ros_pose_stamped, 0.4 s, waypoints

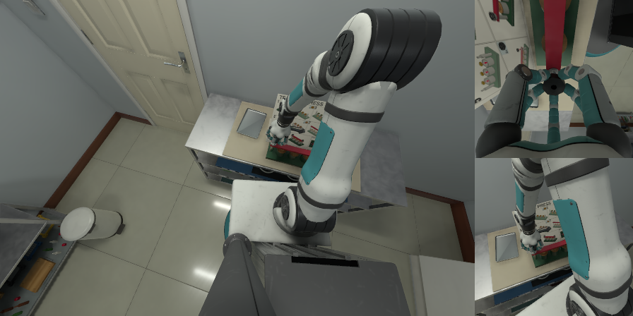R 457 5 168, 0 0 -100, -40 92 0, 31, tips 0 -24 146, 24 -8 146, 14 19 145, -14 19 146, -23 -8 146. Base. Camera 2 190 919, 40 2 -92, 6 -100 0
pose: {position: {x: 0.4566, y: 0.0054, z: 0.1681}, orientation: {x: 0.204, y: -0.979, z: 0.001, w: 0.002}}
gripper: {position: 0.0313}
thumb: {thumb_x: 0.0000, thumb_y: -0.0239, thumb_z: 0.1463}
index: {index_x: 0.0242, index_y: -0.0078, index_z: 0.1461}
middle: {middle_x: 0.0141, middle_y: 0.0190, middle_z: 0.1455}
ring: {ring_x: -0.0139, ring_y: 0.0189, ring_z: 0.1463}
little: {little_x: -0.0228, little_y: -0.0076, little_z: 0.1461}
base: {forward: 0.0000, left: 0.0000, turn_left: 0.000}

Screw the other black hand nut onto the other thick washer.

pose: {position: {x: 0.4568, y: 0.0056, z: 0.1488}, orientation: {x: 0.204, y: -0.979, z: 0.001, w: 0.001}}
gripper: {position: 0.0167}
thumb: {thumb_x: 0.0000, thumb_y: -0.0074, thumb_z: 0.1380}
index: {index_x: 0.0012, index_y: -0.0028, index_z: 0.1341}
middle: {middle_x: 0.0014, middle_y: 0.0038, middle_z: 0.1355}
ring: {ring_x: 0.0001, ring_y: 0.0014, ring_z: 0.1347}
little: {little_x: -0.0009, little_y: -0.0043, little_z: 0.1341}
